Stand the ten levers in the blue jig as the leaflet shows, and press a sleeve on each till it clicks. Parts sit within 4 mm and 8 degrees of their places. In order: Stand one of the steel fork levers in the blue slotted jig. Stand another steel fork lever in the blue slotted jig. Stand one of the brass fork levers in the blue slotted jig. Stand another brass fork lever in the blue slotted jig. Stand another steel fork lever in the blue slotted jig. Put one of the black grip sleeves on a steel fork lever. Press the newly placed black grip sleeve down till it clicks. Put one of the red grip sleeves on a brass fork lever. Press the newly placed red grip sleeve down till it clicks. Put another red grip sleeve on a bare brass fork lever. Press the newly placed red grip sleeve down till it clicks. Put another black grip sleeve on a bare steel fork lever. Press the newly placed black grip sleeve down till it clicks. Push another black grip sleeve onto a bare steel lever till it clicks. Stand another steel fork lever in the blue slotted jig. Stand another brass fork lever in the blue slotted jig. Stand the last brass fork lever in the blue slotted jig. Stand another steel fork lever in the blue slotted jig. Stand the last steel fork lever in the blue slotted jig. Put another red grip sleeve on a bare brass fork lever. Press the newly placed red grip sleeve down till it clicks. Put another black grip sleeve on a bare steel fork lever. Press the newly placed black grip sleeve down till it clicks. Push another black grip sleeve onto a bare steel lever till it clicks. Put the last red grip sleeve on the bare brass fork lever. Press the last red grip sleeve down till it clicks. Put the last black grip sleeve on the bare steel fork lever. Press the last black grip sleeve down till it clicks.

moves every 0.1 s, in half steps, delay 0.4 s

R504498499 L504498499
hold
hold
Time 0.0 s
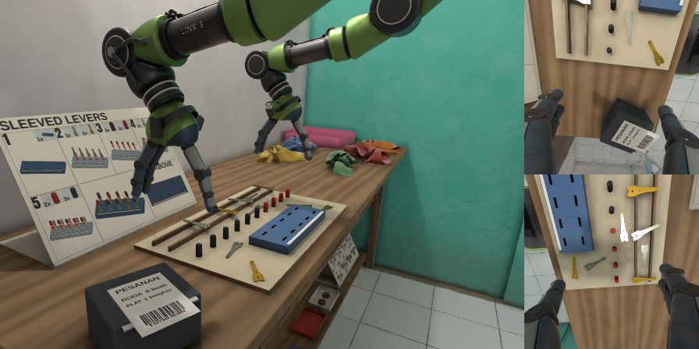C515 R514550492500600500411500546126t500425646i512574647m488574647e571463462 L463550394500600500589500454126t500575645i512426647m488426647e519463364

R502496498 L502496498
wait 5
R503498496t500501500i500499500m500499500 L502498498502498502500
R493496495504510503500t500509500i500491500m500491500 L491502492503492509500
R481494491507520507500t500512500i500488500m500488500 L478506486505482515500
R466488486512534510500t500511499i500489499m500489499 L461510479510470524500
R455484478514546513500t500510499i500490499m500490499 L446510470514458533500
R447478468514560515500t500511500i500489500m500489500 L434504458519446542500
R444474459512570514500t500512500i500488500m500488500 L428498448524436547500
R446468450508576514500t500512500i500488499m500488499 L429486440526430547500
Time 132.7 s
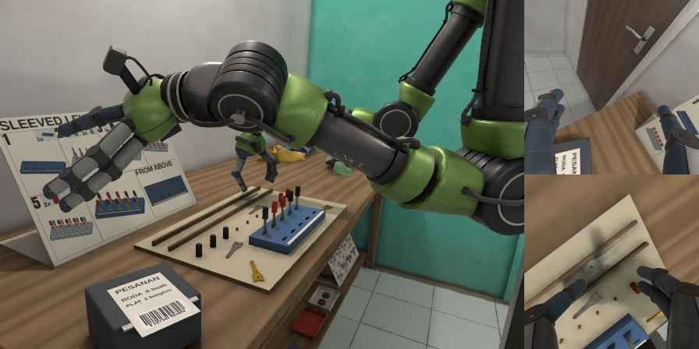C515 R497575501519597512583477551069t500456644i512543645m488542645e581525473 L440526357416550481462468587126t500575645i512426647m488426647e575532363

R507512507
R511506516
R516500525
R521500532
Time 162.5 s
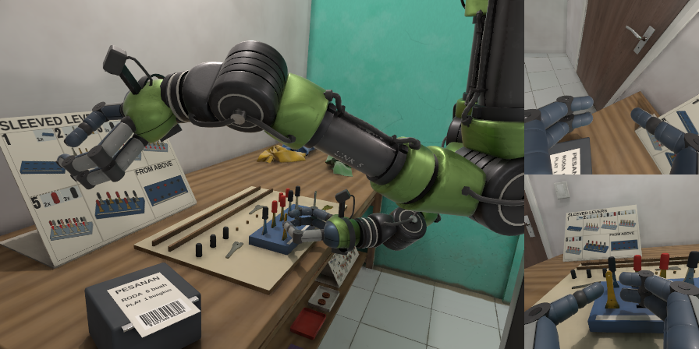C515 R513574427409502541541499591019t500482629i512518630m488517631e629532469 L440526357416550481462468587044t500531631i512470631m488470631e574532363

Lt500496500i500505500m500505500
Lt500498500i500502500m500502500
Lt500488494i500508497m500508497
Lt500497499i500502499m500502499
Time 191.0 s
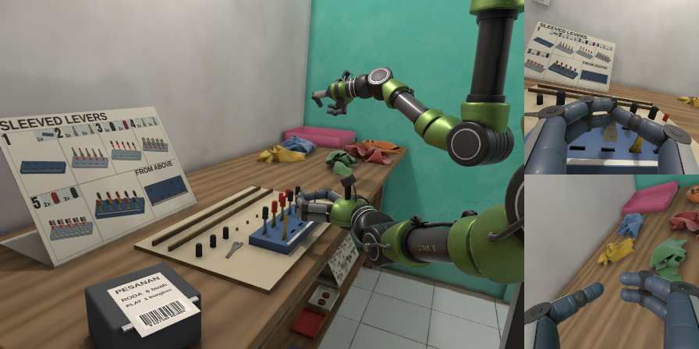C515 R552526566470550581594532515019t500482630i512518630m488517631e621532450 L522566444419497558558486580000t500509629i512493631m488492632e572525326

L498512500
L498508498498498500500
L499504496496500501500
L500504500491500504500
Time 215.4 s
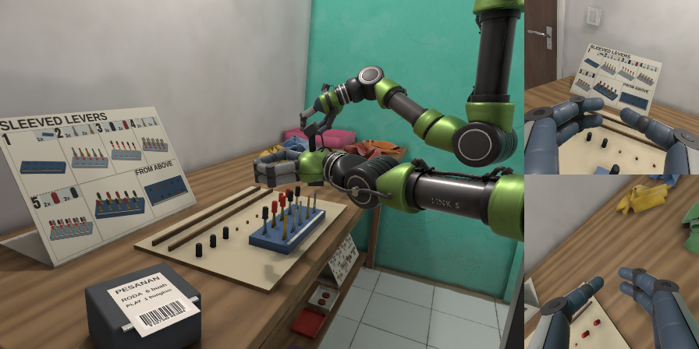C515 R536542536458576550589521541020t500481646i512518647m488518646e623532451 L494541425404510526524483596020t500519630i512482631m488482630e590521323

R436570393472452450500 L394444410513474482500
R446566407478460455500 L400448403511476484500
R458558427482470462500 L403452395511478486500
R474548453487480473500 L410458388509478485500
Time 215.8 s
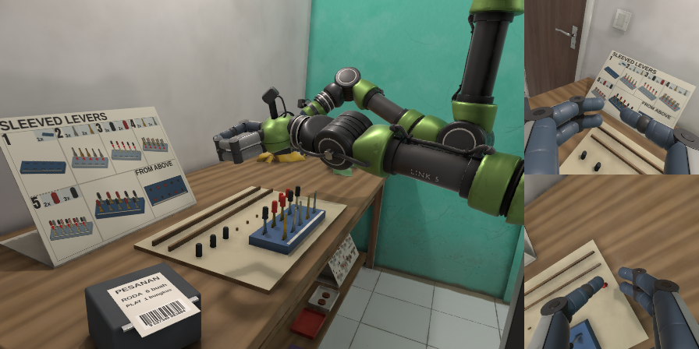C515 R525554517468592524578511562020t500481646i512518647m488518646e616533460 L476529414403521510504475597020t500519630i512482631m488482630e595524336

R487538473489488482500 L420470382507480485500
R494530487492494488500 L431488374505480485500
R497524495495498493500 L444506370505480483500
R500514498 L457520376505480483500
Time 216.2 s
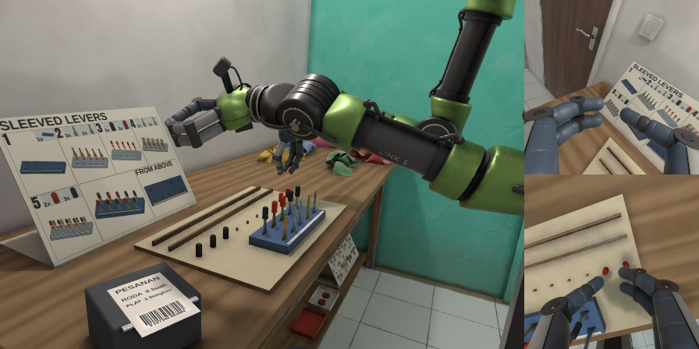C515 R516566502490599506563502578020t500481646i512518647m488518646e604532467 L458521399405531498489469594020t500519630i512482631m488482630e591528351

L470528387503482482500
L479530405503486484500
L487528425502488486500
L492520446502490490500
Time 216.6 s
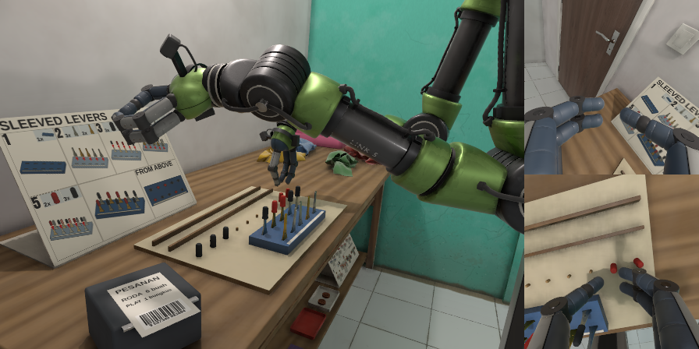C515 R514572498499600500559500581020t500481646i512518647m488518646e599531469 L445518379409539490475467591020t500519630i512482631m488482630e582531360

L497514463
L498508477501496496500
hold
hold
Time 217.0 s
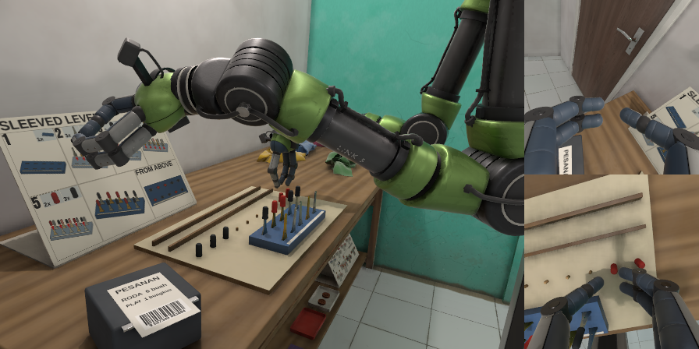C515 R514573498500600500559500581020t500481646i512518647m488518646e599530470 L441523362414548483465468588020t500519630i512482631m488482630e576532363

hold
hold
hold
hold
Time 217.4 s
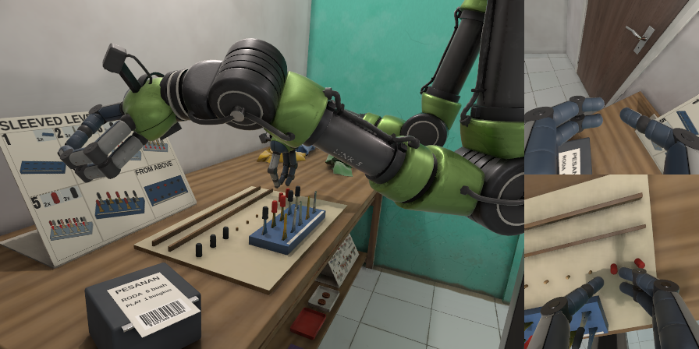C515 R514573498500600500559500581020t500481646i512518647m488518646e599530470 L440525357416550481461468587020t500519630i512482631m488482630e574532363

R502500502 L504498501
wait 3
R502514500
R502528498
R502538498
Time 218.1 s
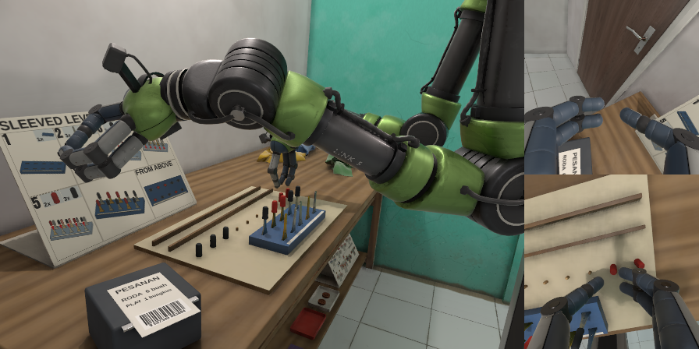C515 R514573498500600500559500581020t500481646i512518647m488518646e599530470 L440525357416551481461468587020t500519630i512482631m488482630e574532363

R502538498
R502532500500500500500
R502524500
R502516500
hold
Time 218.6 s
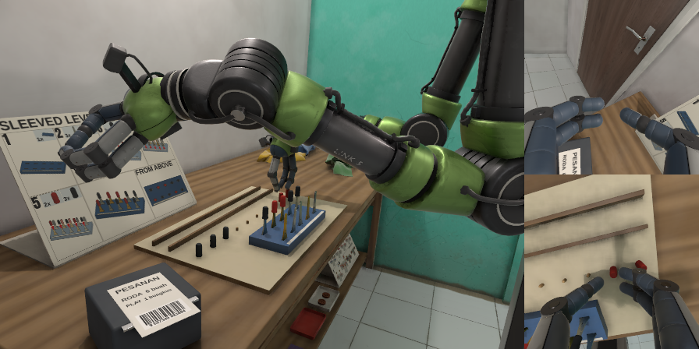C515 R514576498500600500559500581020t500481646i512518647m488518646e599531469 L440525357416551481461468587020t500519630i512482631m488482630e574532363

hold
hold
hold
Rt500505500i500495500m500496500
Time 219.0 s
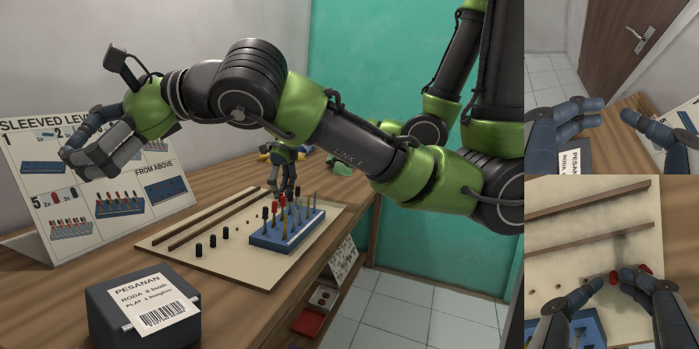C515 R514581498500600500559500581020t500481646i512518647m488518646e599531469 L440525357416551481461468587020t500519630i512482631m488482630e574532363

hold
Rt500505500i500495500m500495500
Rt500505500i500494500m500495500
Rt500505500i500495500m500495500
Rt500505500i500494500m500495500
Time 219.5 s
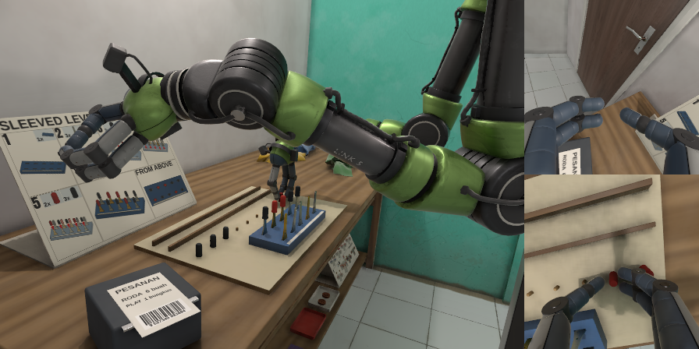C515 R514582498500600500559500581016t500483646i512516647m488516646e600531469 L440525357416551481461468587020t500519630i512482631m488482630e574532363

Rt500501500i500494500m500495500
Rt500502499i500498499m500499499
Rt500506497i500497498m500497498
Rt500507497m500497498
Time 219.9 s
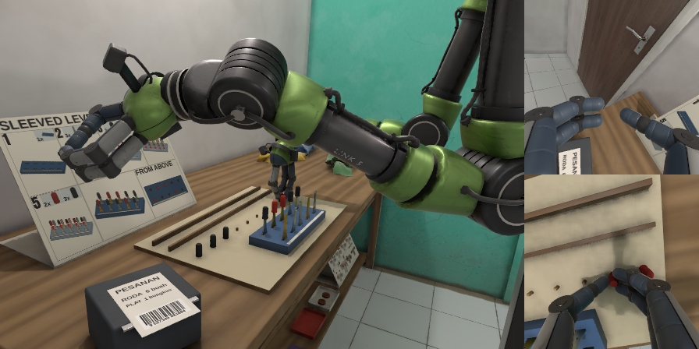C515 R514582498500600500559500581005t500489646i512510647m488511647e600531469 L440525357416551481461468587020t500519630i512482631m488482630e574532363

R502496498i500497498m500495498
R502492498
R502482498t500503499i500499499m500495498
R500474498
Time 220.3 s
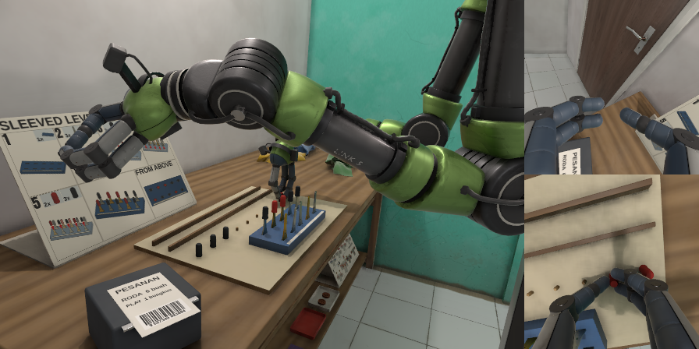C515 R514582498500600500559500581001t500490645i512507647m488510647e600531469 L440525357416551481461468587020t500519630i512482631m488482630e574532363

R499460486i500499500
R497444469
R497430440
R494416409
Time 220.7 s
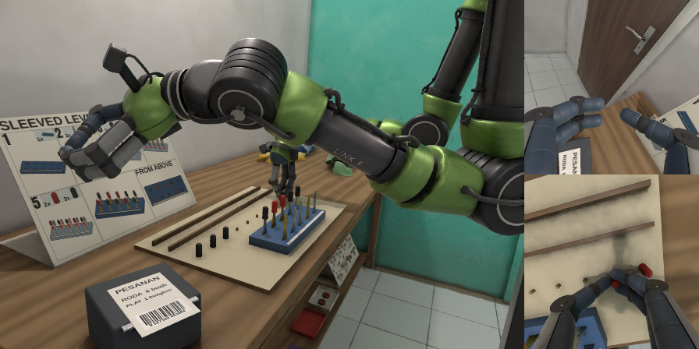C515 R515580498500600500559500581001t500491645i512507646m488510646e600531469 L440525357416551481461468587020t500519630i512482631m488482630e574532363

R493414383
R492418366
R493426357t500504498m500494498
R495434351t500505498i500498499
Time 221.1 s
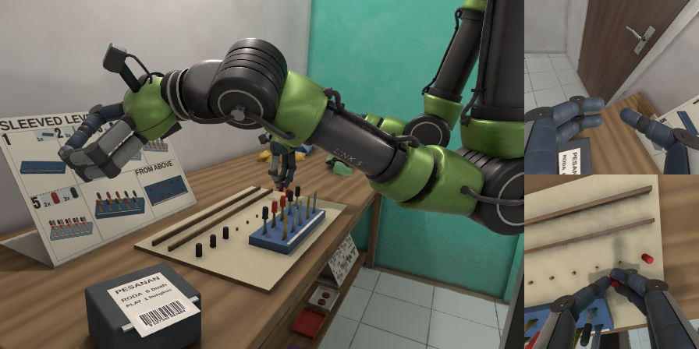C515 R514571492500600500559500581001t500491645i512507646m488510646e600531468 L440525357416551481461468587020t500519630i512482631m488482630e574532363

R499444347
R504452344
R508464343
R512478344
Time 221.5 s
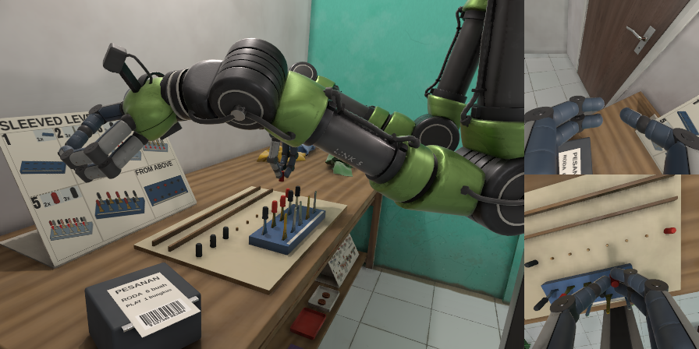C515 R512558470500600501559499581001t500491645i512507646m488510646e601531464 L440525357416551481461468587020t500519630i512482631m488482630e574532363

R512492366
R512502402
R508510443
R505514472t500503499i500499500m500495498
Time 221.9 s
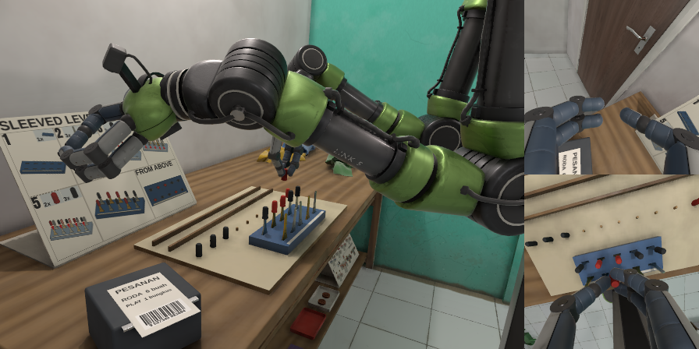C515 R512550445500600501559499581000t500491645i512507646m488510646e601531459 L440525357416551481461468587020t500519630i512482631m488482630e574532363

R504516489
R503512496
R502508498i500499500
hold
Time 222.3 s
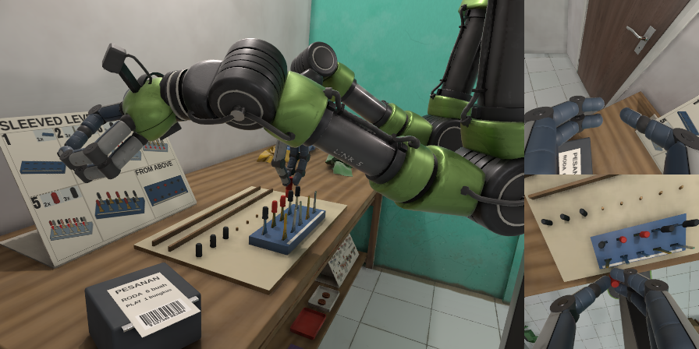C515 R513551429500600501559500581000t500491645i512507646m488510646e601531456 L440525357416551481461468587020t500519630i512482631m488482630e574532363

hold
hold
R500514498
R497526495
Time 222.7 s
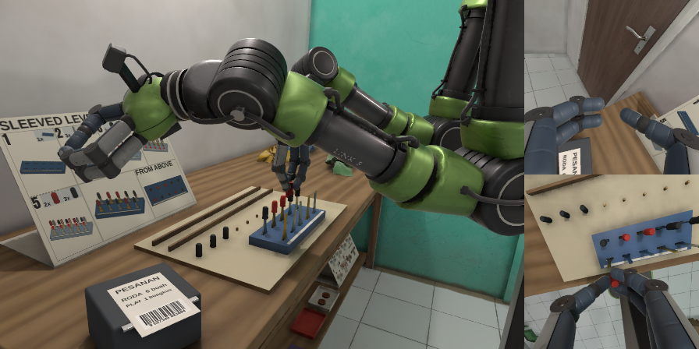C515 R513553428500600500559500581001t500491645i512507647m488510646e602532456 L440525357416551481461468587020t500519630i512482631m488482630e574532363

R495538493
R495540493
R499536494
R501528496
R502520498
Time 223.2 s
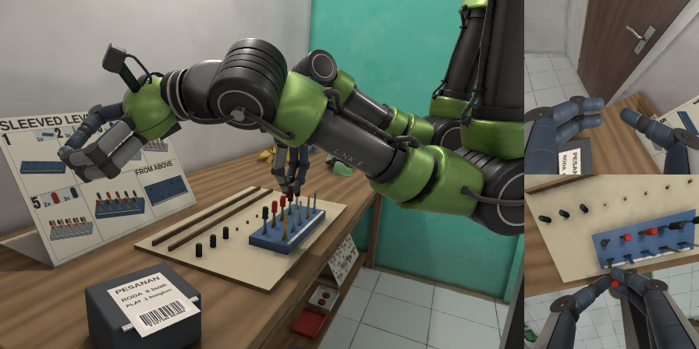C515 R513555427500600500559500581001t500491645i512507647m488510646e602532456 L440525357416551481461468587020t500519630i512482631m488482630e574532363

R502516500
R502518500
R502520500
R502522500
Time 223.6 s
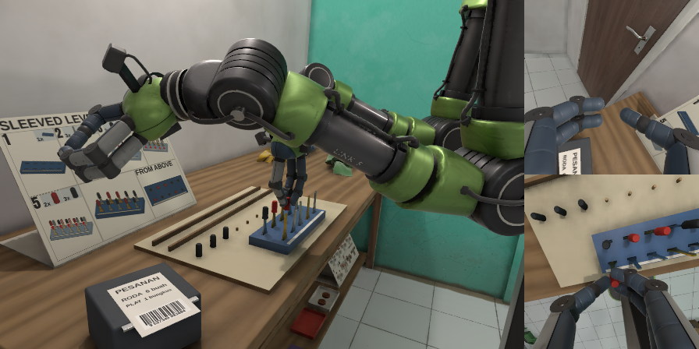C515 R512561426500600500559500581001t500491645i512507647m488510646e603532456 L440525357416551481461468587020t500519630i512482631m488482630e574532363

R502520500
R502514500
hold
hold
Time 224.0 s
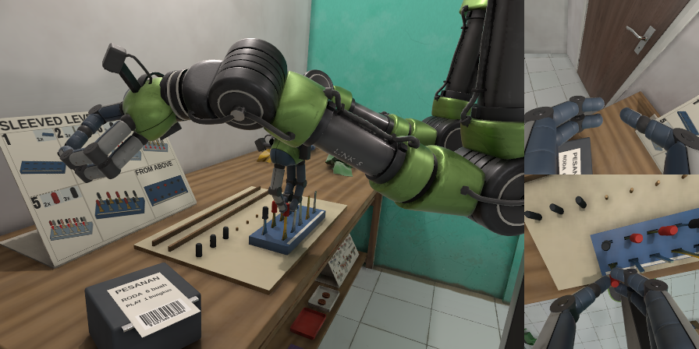C515 R512564426500600500559500581001t500491645i512507647m488510646e604532457 L440525357416551481461468587020t500519630i512482631m488482630e574532363

hold
R502500500
hold
Rt500501500m500497499
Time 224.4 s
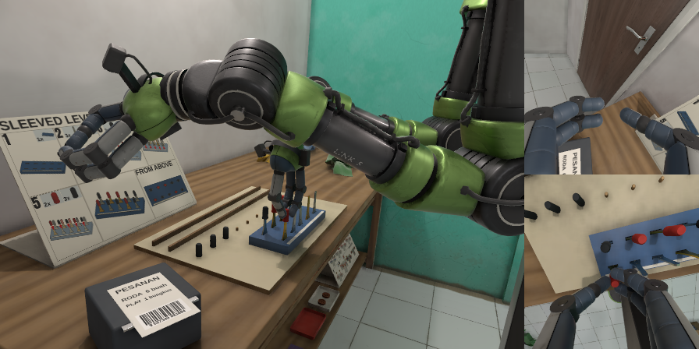C515 R512567426500600500559500581001t500491645i512507647m488510646e605532457 L440525357416551481461468587020t500519630i512482631m488482630e574532363

R502498500t500499500i500499500m500499500
R502496500t500499500i500502500m500502500
R502494500t500498500i500504500m500503500
R502492500t500497500i500505500m500504500
R502490500500496500500t500493500i500511500m500508500
R506488503500492500500i500511500m500508500
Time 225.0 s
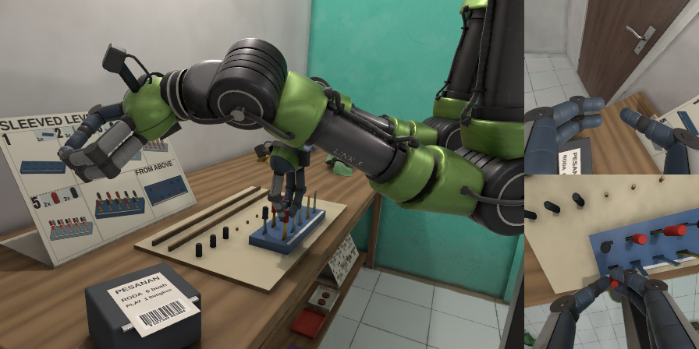C515 R512567426500600500559500581002t500490645i512507647m488510647e605532457 L440525357416551481461468587020t500519630i512482631m488482630e574532363

R508482510500486500500t500495500i500510500m500507500
R513480517500482500500i500504500m500501500
R516484525500480500500i500499500m500498500
R516492525500484500500
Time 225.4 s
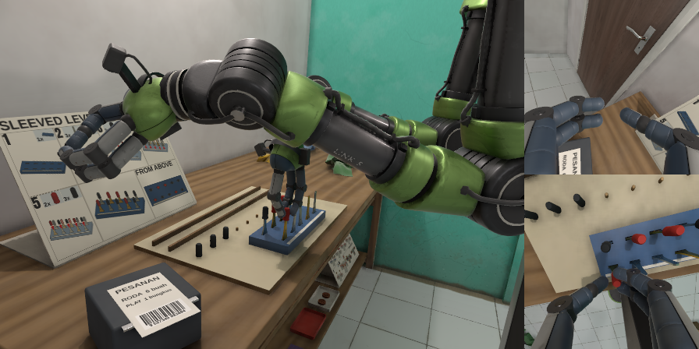C515 R512566426500600500559500581011t500486645i512512646m488515647e605532457 L440525357416551481461468587020t500519630i512482631m488482630e574532363

R513504519
R508512510
R505518505
R504522503
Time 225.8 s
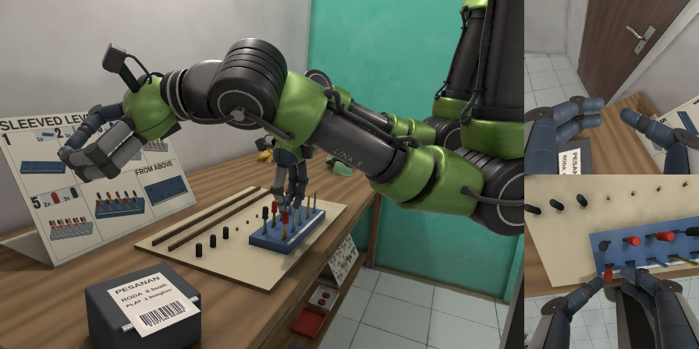C515 R514564429500600500551500586022t500481645i512520646m488520647e605532457 L440525357416551481461468587020t500519630i512482631m488482630e574532363

R504528503
R506530503
R506528503t500496502
Rt500495503
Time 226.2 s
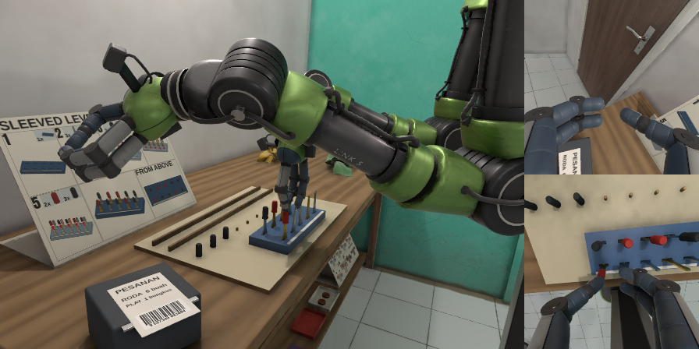C515 R515564431499600500548501588020t500482645i512518646m488518647e606532458 L440525357416551481461468587020t500519630i512482631m488482630e574532363

Rt500494504
Rt500493504
Rt500493505
R507522505t500492505
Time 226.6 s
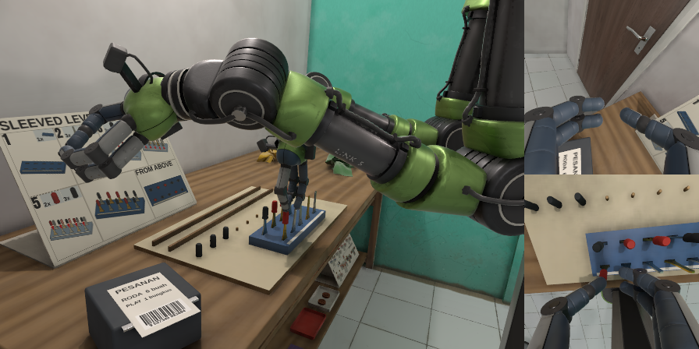C515 R514565430498600499548502588017t500484643i512518646m488518647e606532458 L440525357416551481461468587020t500519630i512482631m488482630e574532363

R508506503t500492505
R506486503t500491504
R498474500
R489464496
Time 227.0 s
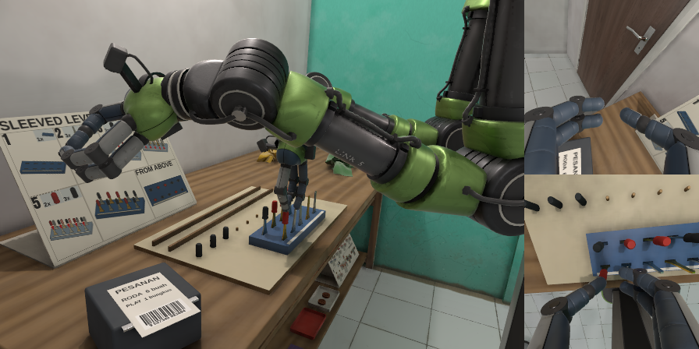C515 R514565430498600498548503588017t500484644i512518646m488518647e606532458 L440525357416551481461468587020t500519630i512482631m488482630e574532363

R475462489t500502499
R460472485502502500500t500505498
R422490472500506500500t500505498
R385506461500510500500
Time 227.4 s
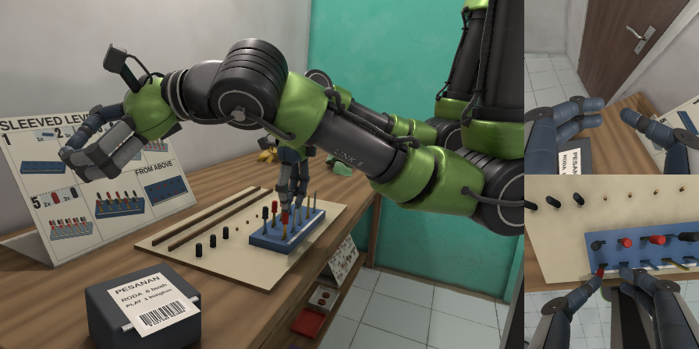C515 R515563431500600499548501588025t500476648i512518646m488518647e605532458 L440526357416551481461468587020t500519630i512482631m488482630e574533363

R361516450500512500500
R351524445500514500500
R354530441500514502500
R364536445500514502500
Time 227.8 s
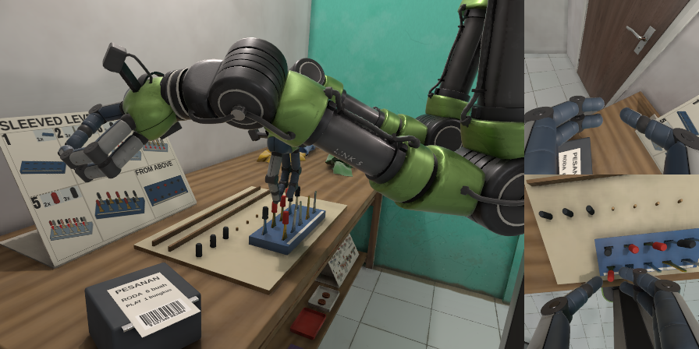C515 R508558429500600500549500587022t500479646i512518646m488518647e597531456 L440525357416551481461468587020t500519630i512482631m488482630e574532363

R396536457
R432534471499506504500
R464532485499504504500
R485528493
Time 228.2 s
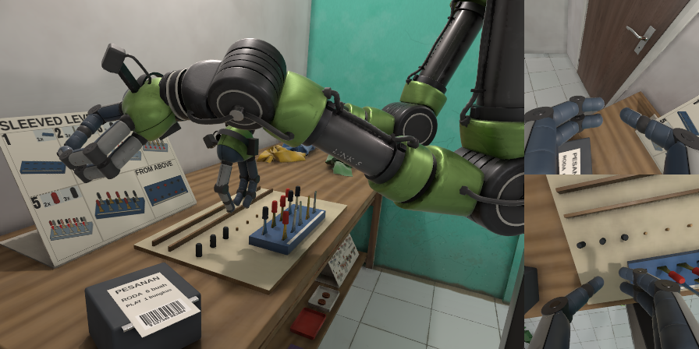C515 R484562420501600500555499584021t500481646i512518646m488518647e576523451 L440526357416551481461468587020t500519630i512482631m488482630e574532363

R496526497
R500522498
R502516500
R502508500
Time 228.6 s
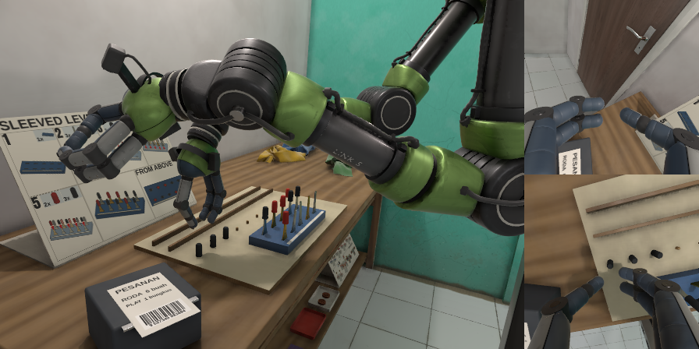C515 R470568414501600500559499581021t500481646i512518646m488518647e564516447 L440525357416551481461468587020t500519630i512482631m488482630e574532363

hold
hold
hold
R502512500
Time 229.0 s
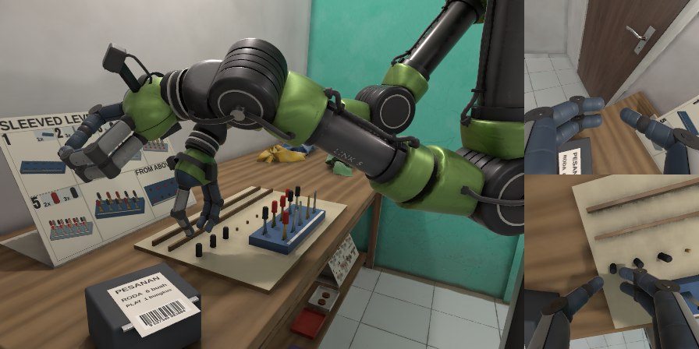C515 R469572414500600500559500581021t500481646i512518646m488518647e564515447 L440525357416551481461468587020t500519630i512482631m488482630e574532363

R502526502
R502536502
R502538502
R502532502
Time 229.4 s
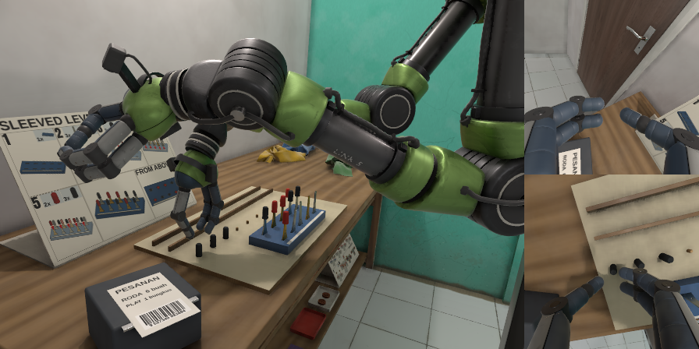C515 R469573414500600500559500581021t500481646i512518646m488518647e564515447 L440525357416551481461468587020t500519630i512482631m488482630e574532363

R504524503
R502514500
R504508501
hold
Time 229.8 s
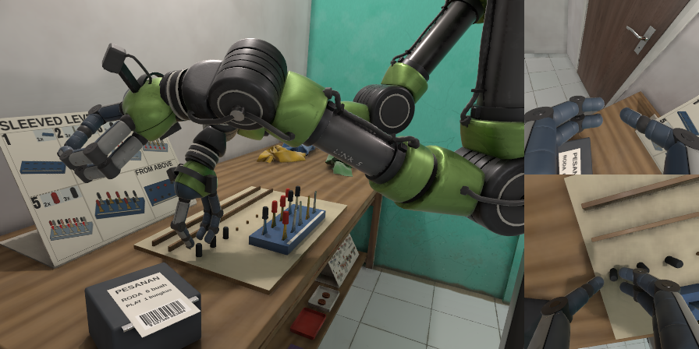C515 R469579414500600500559500581021t500481646i512518646m488518647e563515447 L440525357416551481461468587020t500519630i512482631m488482630e574532363

hold
R502500500
hold
hold
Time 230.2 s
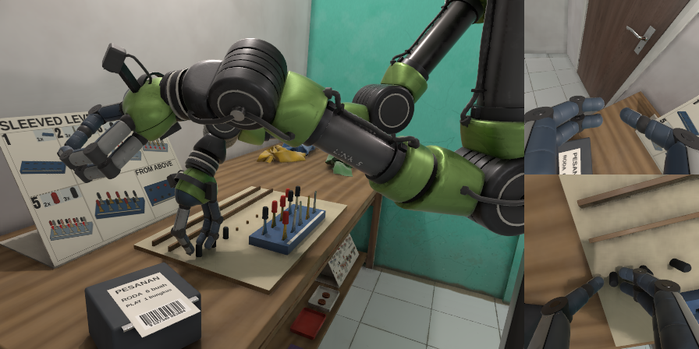C515 R469582414500600500559500581021t500481646i512518646m488518647e563515447 L440525357416551481461468587020t500519630i512482631m488482630e574532363

hold
Rt500506499i500495500m500495500
hold
Rt500506500i500495500m500495500
Rt500505500i500495500m500494500
Rt500505500i500495500m500495500
Rt500505500i500495500m500494500
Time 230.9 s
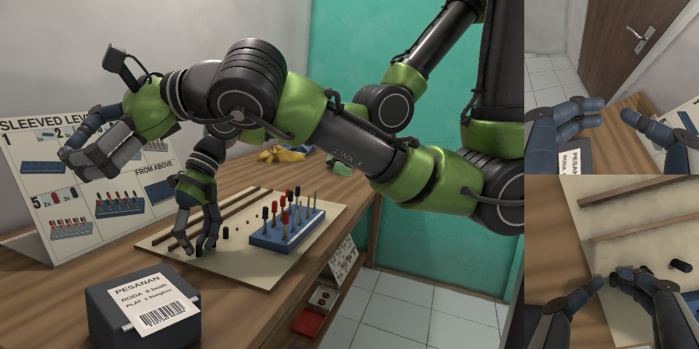C515 R469582414500600500559500581018t500482646i512517646m488517647e563515447 L440525357416551481461468587020t500519630i512482631m488482630e574532363

Rt500501500i500498500m500497500
Rt500503498i500498499m500497498
Rt500506497i500497498m500496497
Rm500496498
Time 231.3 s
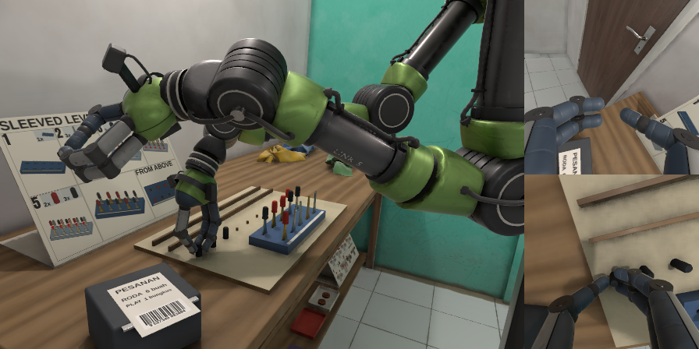C515 R469582414500600500559500581005t500489646i512511647m488511647e563515447 L440525357416551481461468587020t500519630i512482631m488482630e574532363

R502496500i500496499m500495499
R502490500i500497499m500494498
R504482501
R506474503
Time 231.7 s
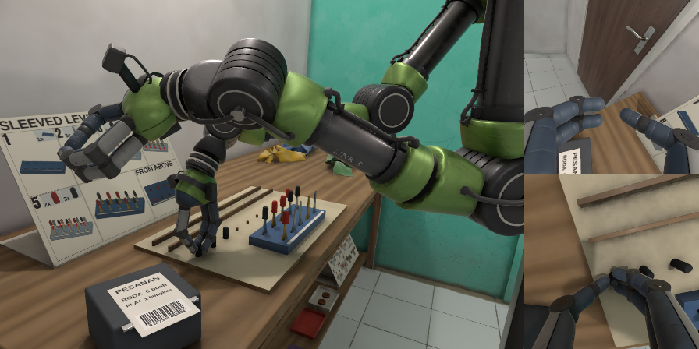C515 R469582414500600500559500581002t500490645i512510646m488510647e563515447 L440525357416551481461468587020t500519630i512482631m488482630e574532363

R511466506
R518460511
R538454523
R568450539
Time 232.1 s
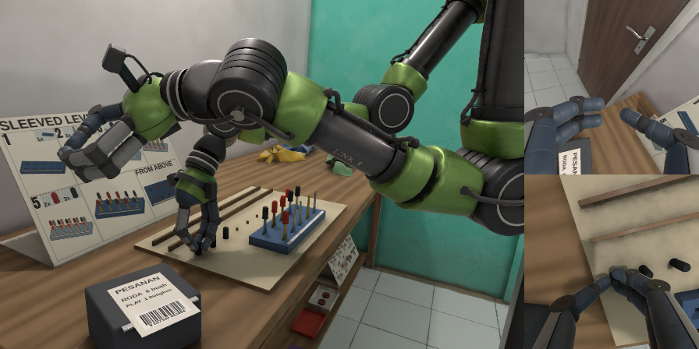C515 R469581414500600500559500581001t500491645i512509646m488510647e563515447 L440525357416551481461468587020t500519630i512482631m488482630e574532363

R594444552
R613440559
R623436559
R628436558
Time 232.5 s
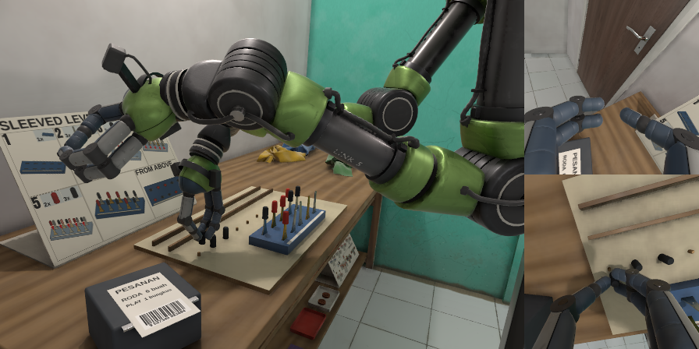C515 R471575415500600500559500581001t500491645i512509646m488510647e566517448 L440525357416551481461468587020t500519630i512482631m488482630e574532363

R630434558
R632434556
R623440553
R604454545
